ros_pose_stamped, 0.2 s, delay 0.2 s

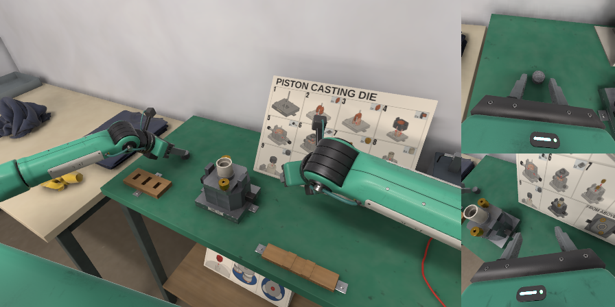R 605 -149 152, 62 29 -73, 43 -90 0, 70. L 745 282 50, 69 -27 -67, -37 -93 0, 47. Base. Camera 89 -202 622, 73 32 -61, 34 -94 -9
right_pose: {position: {x: 0.6051, y: -0.1490, z: 0.1516}, orientation: {x: -0.907, y: -0.203, z: -0.358, w: 0.082}}
right_gripper: {position: 0.0704}
left_pose: {position: {x: 0.7453, y: 0.2815, z: 0.0505}, orientation: {x: 0.897, y: -0.174, z: 0.399, w: 0.075}}
left_gripper: {position: 0.0473}
base: {forward: 0.0000, left: 0.0000, turn_left: 0.000}

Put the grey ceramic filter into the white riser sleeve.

right_pose: {position: {x: 0.6050, y: -0.1490, z: 0.1517}, orientation: {x: -0.907, y: -0.203, z: -0.358, w: 0.082}}
left_pose: {position: {x: 0.7464, y: 0.2800, z: 0.0483}, orientation: {x: 0.897, y: -0.174, z: 0.400, w: 0.075}}
base: {forward: 0.0001, left: 0.0000, turn_left: 0.000}
